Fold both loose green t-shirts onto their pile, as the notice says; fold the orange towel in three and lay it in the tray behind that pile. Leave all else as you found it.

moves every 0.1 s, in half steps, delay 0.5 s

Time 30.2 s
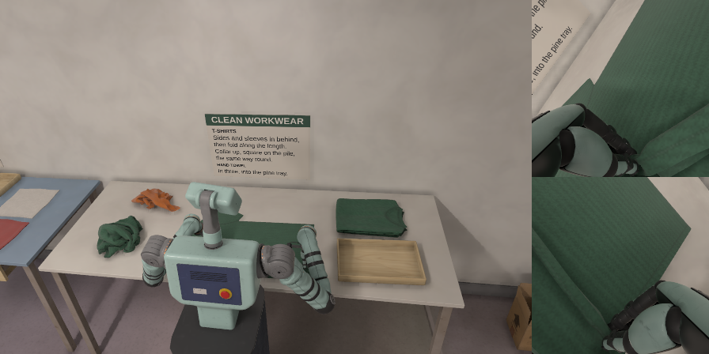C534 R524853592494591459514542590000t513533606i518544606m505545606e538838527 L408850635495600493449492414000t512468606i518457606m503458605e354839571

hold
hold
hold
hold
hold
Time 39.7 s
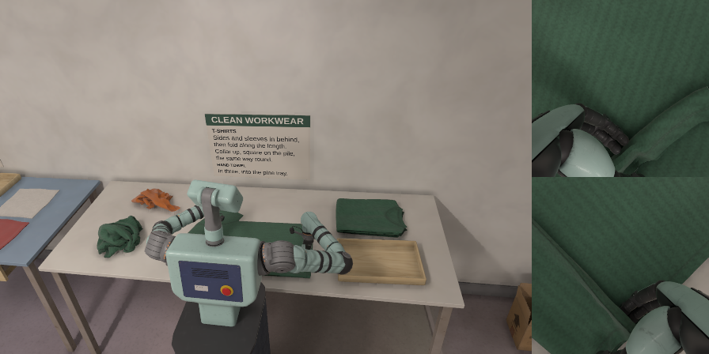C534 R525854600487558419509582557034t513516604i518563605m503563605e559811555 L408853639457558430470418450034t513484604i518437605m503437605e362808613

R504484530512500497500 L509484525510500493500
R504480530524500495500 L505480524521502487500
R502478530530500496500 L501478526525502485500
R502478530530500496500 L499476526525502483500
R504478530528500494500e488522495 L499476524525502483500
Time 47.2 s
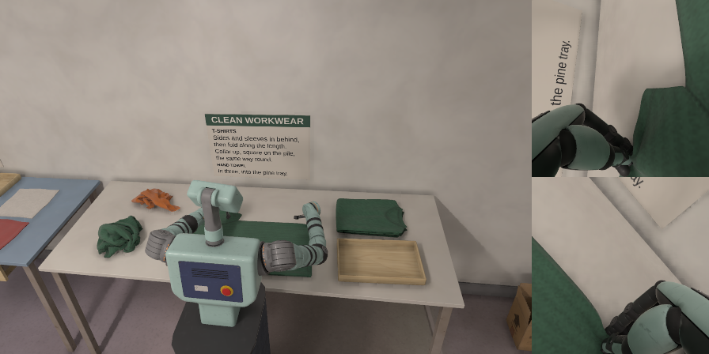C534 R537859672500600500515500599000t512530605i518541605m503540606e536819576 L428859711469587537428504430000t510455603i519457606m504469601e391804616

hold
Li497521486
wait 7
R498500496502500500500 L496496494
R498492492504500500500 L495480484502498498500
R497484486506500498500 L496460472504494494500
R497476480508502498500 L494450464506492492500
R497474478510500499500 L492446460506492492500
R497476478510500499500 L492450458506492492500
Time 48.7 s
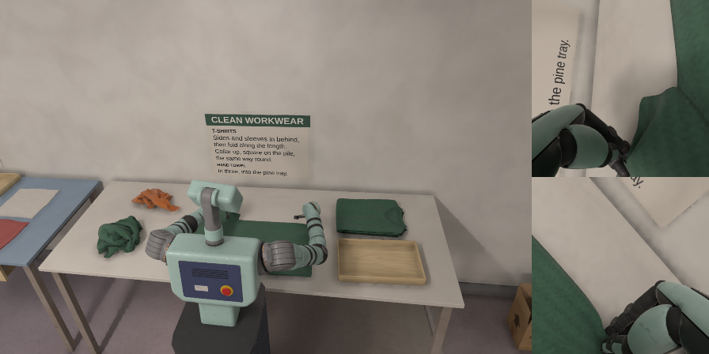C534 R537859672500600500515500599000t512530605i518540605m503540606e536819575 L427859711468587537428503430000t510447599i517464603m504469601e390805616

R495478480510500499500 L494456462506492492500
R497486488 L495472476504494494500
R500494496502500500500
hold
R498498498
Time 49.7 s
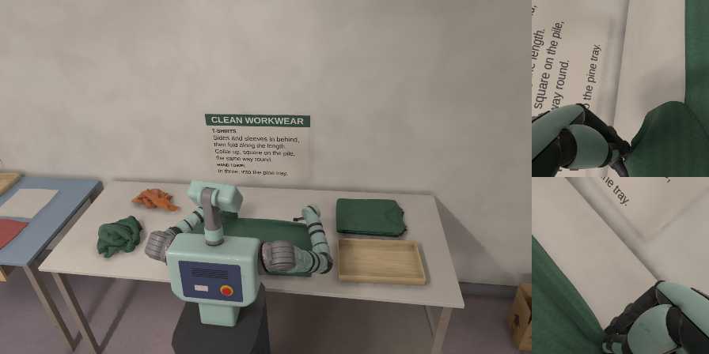C534 R536853667501599511516489598000t512530605i518540605m503540606e540823566 L425845699472587541436515425000t510447599i517464603m504469601e373816610

hold
hold
hold
hold
hold
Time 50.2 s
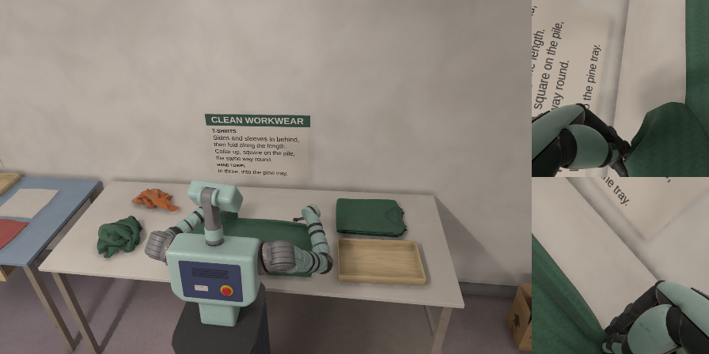C534 R536853667501599511516489598000t512530605i518540605m503540606e540823566 L426844699472587541436515425000t510447599i517464603m504469601e373816610

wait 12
Li497521486
hold
hold
hold
hold
hold
hold
hold
R499488490506500498500 L495480478504496496500
R497480480510500497500 L492462460506492492500
R495478474512500499500 L491458451509488488500
R494480472514500499500 L493460450509488488500
R493482474514500497500 L493464448509488490500e483524475
R495484474514500497500 L491468447509488490500
R495486474514500499500 L491472445509488488500
R496486472514500499500 L491474443511486489500
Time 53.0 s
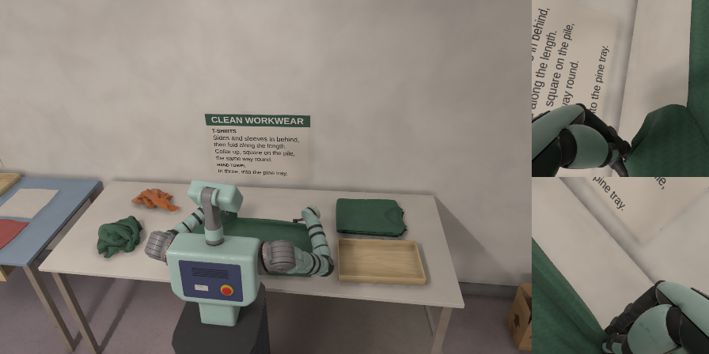C534 R536850664503598517516483597000t512530605i518540605m503540606e542825562 L424838693474587543441521422000t510447599i517464603m504469601e370820606

R496488472514500497500 L491476443511486489500
R494490472514500497500 L491480443511486489500
R494492472514500499500 L491486443509486488500
R496492472516500497500 L491488441509486488500
R496494472516500497500 L491492441511486489500
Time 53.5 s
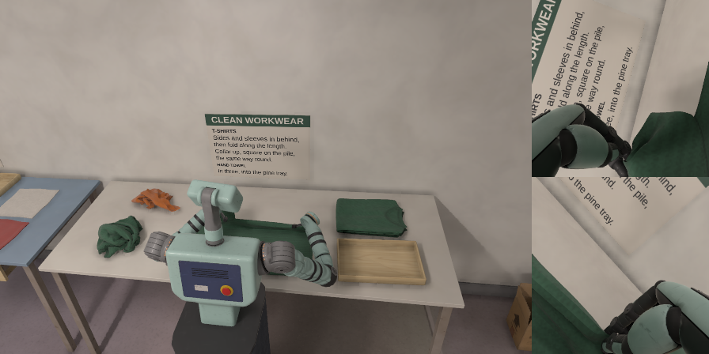C534 R535847658504596529515471594000t512530605i518540605m503540606e543829553 L423831680478585547452533419000t510447599i517464603m504469601e366826599

R494498470514500497500 L491498441511486489500e499528454
R494500470514500497500 L491502441511486489500e497526452
R494500472516500499500 L491504443511486489500e499524448
R495500474516500499500 L491508443509486488500e499524446
R496502472514500497500 L491514443509488488500
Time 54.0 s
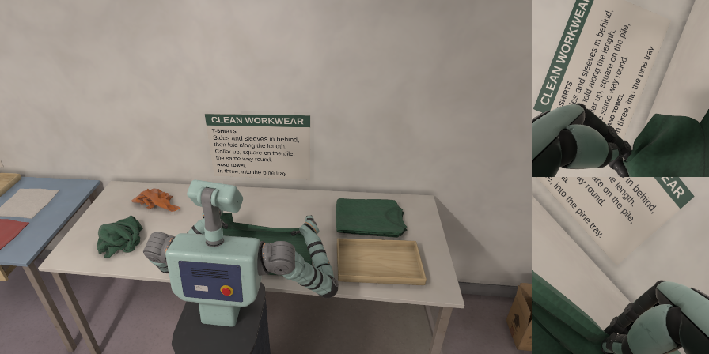C534 R534845651507590542514457589000t512530605i518540605m503540606e543833542 L421827665481583553467545417000t510447599i517464603m504469601e367836588

R494506472514500497500 L491518445511488489500
R493506474514500497500 L491518447511488491500
R495508476514500497500 L491522449509488490500
R495510476514500499500 L491526451509488490500e489508449
R495512476514500499500 L493530454509488490500e487506451
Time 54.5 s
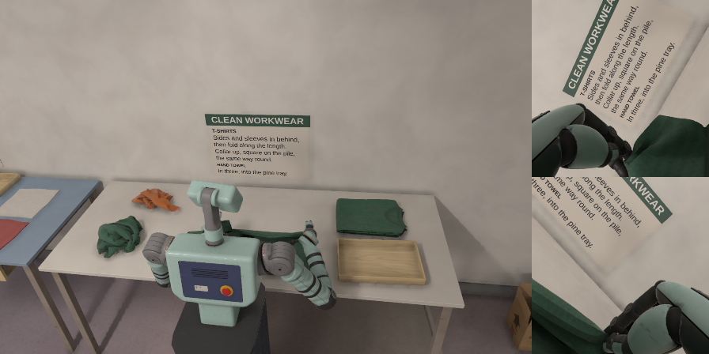C534 R532845642509583556513444582000t512530605i518540605m503540606e539838528 L418829648484579559484557419000t510447599i517464603m504469601e366844570

R495512478512500497500 L492532456507488490500e489504449
R495512480512500497500 L492534458507490490500
R495514480512500499500 L492536460507490490500
R497514480510500499500 L492536462506490492500
R497516480510500499500 L494538462506492492500t507481487i497518489m500504497
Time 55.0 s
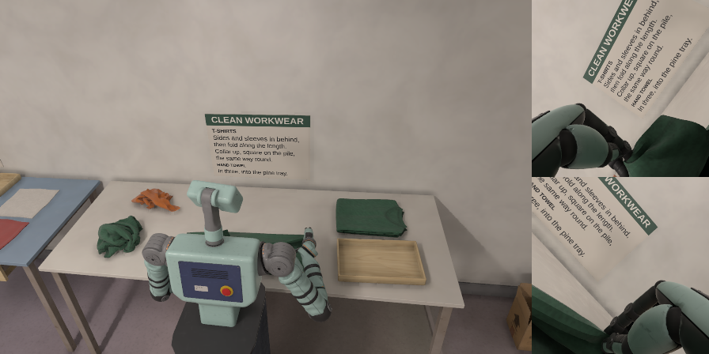C534 R531848637510575565512434574000t512530605i518540605m503540606e534841520 L416835636484575564498564424000t510447599i517464603m504469601e364847557

R497516484510500499500 L496540466506492492500t506487492i498513492m500502499
R497514486508500498500 L496538472506494494500t504494497i499509496m500499501
R497508490 L497522482
hold
L498498498i499513494
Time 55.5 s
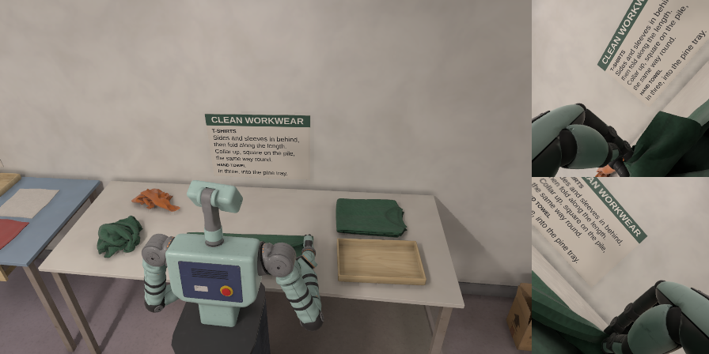C534 R531852631511567573511426566000t512530605i518540605m503540606e523844510 L415846624484572568512569429000t510447599i517464603m504469601e361847541

L498498500500498500500
hold
hold
hold
hold
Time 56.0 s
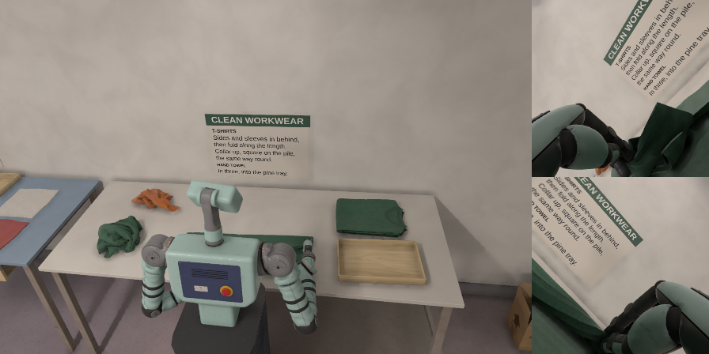C534 R530855629512564576510424564000t512530605i518540605m503540606e519845508 L414852620484570569515571431000t511448600i517460605m504469601e360847537

R500496498
L498498500
R500496500
hold
hold
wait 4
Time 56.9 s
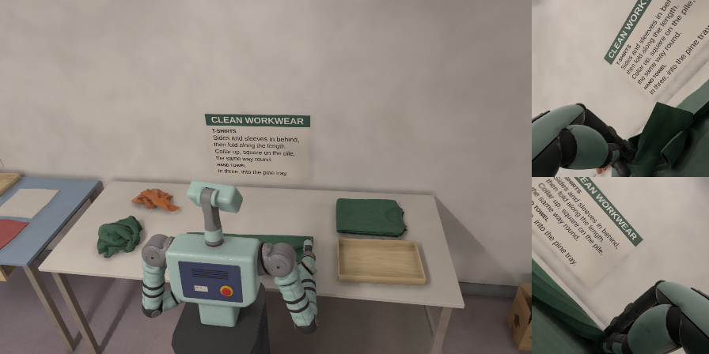C534 R530855629512564576510424564000t512530605i518540605m503540606e520845509 L414852620484570569516571431000t512448600i518460605m504469601e360847536

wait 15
Rt506537479i497479487m502488492 Lt502498499i499509496m500496501
Rt502516493i499497497m501503497 Lt501514504i500493501m500485504
Rt501492500i500517501m500514499 Lt501529505i501482501m500470506
Rt500483500i500521501m500522499 Lt501533506i498477501m499471506
Rt501480500i500522499m501521499 Lt501532506i499479501m499475504
Rt500487500i500512499m501513500 Lt500533507i500480502m499478506
Rt500496500i500504500m500504500 Lt500534508i500481503
Lm500481508
Lm500484506
Ri500499500 Li499496500m500492501
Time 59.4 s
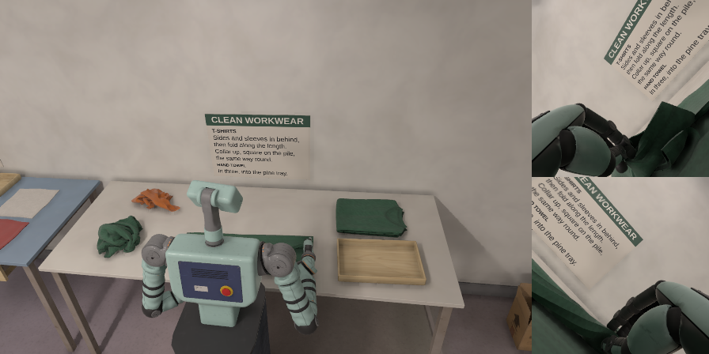C534 R530855629512564576510424564014t513526605i518553606m503552605e520845509 L414852620484570569516571431000t513450597i519457603m504462599e360847536

hold
hold
hold
hold
hold
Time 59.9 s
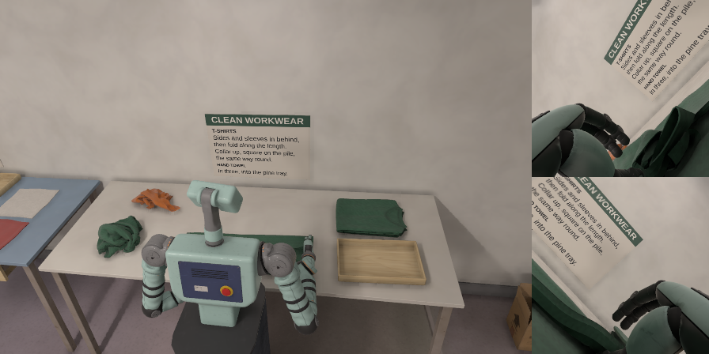C534 R530855629512564576510423564037t513515605i518564606m503564605e520845509 L414852620484570569516571431029t513481604i519438605m504442604e360847536

R497492488 L498492492e496500502
R495488480498500500500 L499488486
R495488476 L501488482
R495488476498500500500 L501488482
R495486478496500502500 L501488482
R495484480494500502500 L501486486498500498500
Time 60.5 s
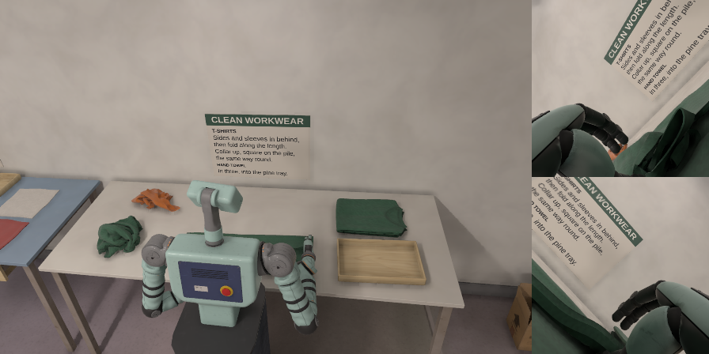C534 R530854629512564576510423564036t513515605i518564606m503564605e520845509 L414852620484570569516571431036t513485604i518436605m503437605e360847536

R488472493488498501500 L506474498486504497500
R481458509480494503500 L509460511476508497500
R479452515474492503500e590468541 L513452517472510496500e539510520
R477452515472492502500e585466553 L513450517470510496500e555512525
R477450515472492504500e569470562 L513450517470510494500e571512526
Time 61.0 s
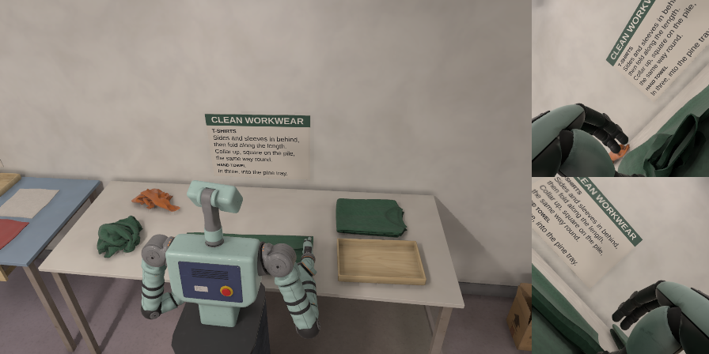C534 R529851623512567573511426567036t513515605i518564606m503564605e522842502 L415849615484571569516570431036t513485604i518436605m503437605e360847534

R479452513474492505500 L511454515472510494500
R486468507484494501500 L508470506484508497500
L502486500
L498494498500500500500
L496498498
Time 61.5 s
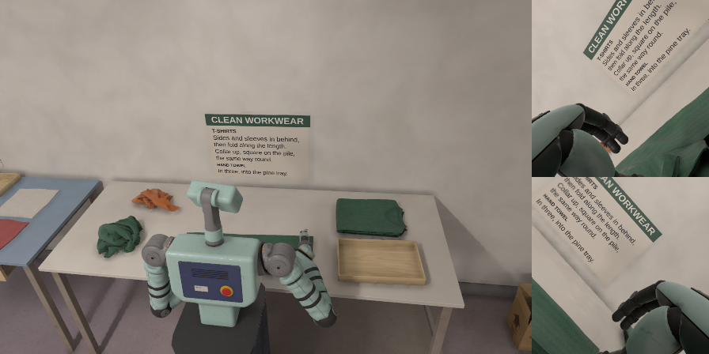C534 R524840626505583556508444582036t513515605i518564605m503564605e541835514 L418838619493587549512549414036t513485604i518436605m503437605e373849539

R500496498 L498498498
R500484498e486498499 L498486498e498488500
R498466498e474490499 L498468498e498470500
R496454498e474476499 L498454498e498458498
R498452498e478470499 L496452498e500454498
